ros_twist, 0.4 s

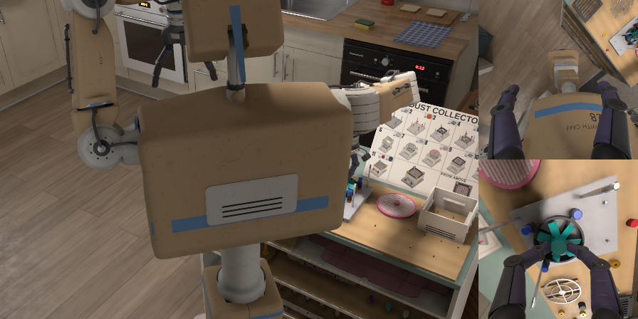R 380 -442 80, 0 0 -100, -40 92 0, 22, tips 0 -19 146, 0 20 146. L 275 72 559, 0 0 -100, 0 -100 0, 126, tips 0 75 146, 0 -74 147. Base. Camera -952 204 1148, 81 -18 -56, -23 -97 -2

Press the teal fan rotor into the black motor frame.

right_twist: {linear: {x: 0.001, y: 0.001, z: -0.016}, angular: {x: 0.00, y: 0.00, z: 0.00}}
right_gripper: {position: 0.006}
right_thumb: {thumb_x: 0.000, thumb_y: 0.043, thumb_z: -0.027}
right_index: {index_x: 0.000, index_y: -0.058, index_z: -0.045}
left_twist: {linear: {x: 0.000, y: 0.000, z: 0.000}, angular: {x: 0.00, y: 0.00, z: 0.00}}
left_gripper: {position: 0.126}
left_thumb: {thumb_x: 0.000, thumb_y: 0.000, thumb_z: 0.000}
left_index: {index_x: 0.000, index_y: 0.000, index_z: 0.000}
cmd_vel: {linear: {x: 0.000, y: 0.000}, angular: {z: 0.000}}
